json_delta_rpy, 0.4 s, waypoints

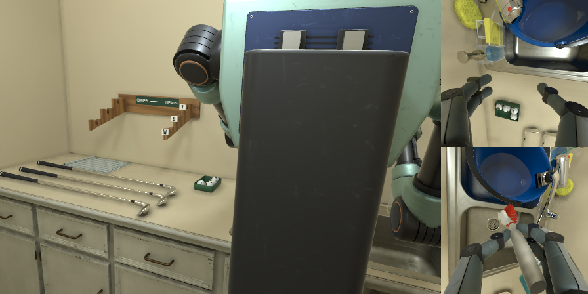R 499 -214 261, 45 12 -88, 85 23 47, 6, tips 0 -13 144, 12 11 146, -12 9 146. L 683 171 250, 24 0 -97, -97 0 -24, 76, tips 0 47 145, 12 -46 147, -12 -45 147. Base. Camera -469 3 510, 93 31 -21, 32 -94 6

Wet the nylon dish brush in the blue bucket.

{"right": {"position": {"x": 0.2, "y": 0.4, "z": 0.4}, "grip": 0.00, "thumb": {"thumb_x": 0.0, "thumb_y": 23.8, "thumb_z": -12.9}, "index": {"index_x": 0.0, "index_y": -19.9, "index_z": -9.5}, "middle": {"middle_x": 0.0, "middle_y": -17.9, "middle_z": -8.9}}, "left": {"position": {"x": 0.1, "y": 0.2, "z": 0.1}, "thumb": {"thumb_x": 0.0, "thumb_y": 0.5, "thumb_z": -0.1}, "index": {"index_x": 0.0, "index_y": 0.1, "index_z": -0.1}, "middle": {"middle_x": 0.0, "middle_y": 0.2, "middle_z": 0.0}}, "base": {"forward": -41.5, "left": 101.1, "turn_left": 0.0}}
